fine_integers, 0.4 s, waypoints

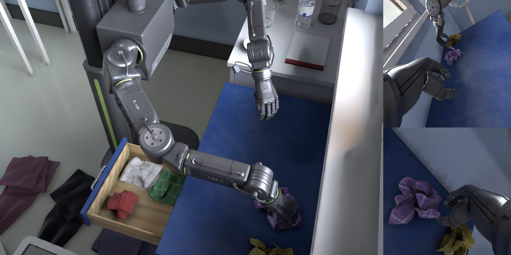R 655 -435 191, -10 -2 -99, 99 14 -10, 30, tips 12 18 105, 18 60 105, 4 61 106, -10 61 102, -23 63 92. L 527 -130 278, 3 -4 -100, -53 85 -5, 29, tips 13 -19 104, 18 -60 105, 3 -61 105, -11 -60 102, -24 -62 92. Base. Camera 606 -992 1217, -23 60 -77, 95 32 -3
65532,-43460,19150,-20176,-23161,1219,2994,1247,1799,10480,1759,6048,10543,369,6058,10559,-1019,6092,10202,-2290,6253,9197,52703,-12998,27787,-8610,30066,-710,2908,1258,-1856,10434,1770,-5998,10508,319,-6051,10484,-1057,-6016,10229,-2356,-6186,9213,0,0,0

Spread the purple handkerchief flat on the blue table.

65167,-43459,15378,-20175,-23162,1225,2971,1240,1804,10482,1757,6008,10563,369,6051,10563,-1021,6173,10204,-2262,6243,9212,52717,-12991,27778,-8610,30066,-707,2911,1262,-1784,10428,1783,-6066,10490,332,-6080,10477,-1094,-6001,10246,-2373,-6146,9252,-15,-8,-3
